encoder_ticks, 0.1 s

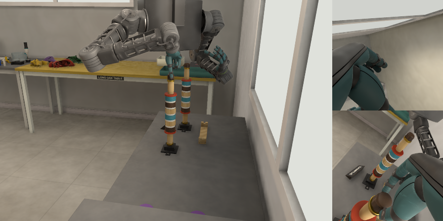R joints 51 45 -54 125 107 -97 -67, 300 -112 402, 0 0 -100, -81 59 0, 15, tips 10 26 125, 21 66 126, 7 45 70, -10 42 62. L joints -53 5 6 134 148 -71 -20, 204 150 492, -18 -76 63, -96 -2 -29, 96, tips 15 12 123, 21 -106 124, 4 -106 125, -13 -107 122. Torso joints 496. Base. Camera 1513 -599 695, -88 33 -34, 35 94 1
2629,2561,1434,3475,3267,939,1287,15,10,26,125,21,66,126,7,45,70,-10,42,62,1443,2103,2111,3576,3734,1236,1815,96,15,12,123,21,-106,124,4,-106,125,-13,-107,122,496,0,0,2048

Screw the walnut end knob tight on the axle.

2629,2562,1434,3475,3267,939,1288,1,20,38,121,16,55,123,7,45,69,-10,42,61,1444,2103,2111,3576,3734,1236,1815,96,15,12,123,21,-106,124,4,-106,125,-13,-107,122,496,0,0,2048
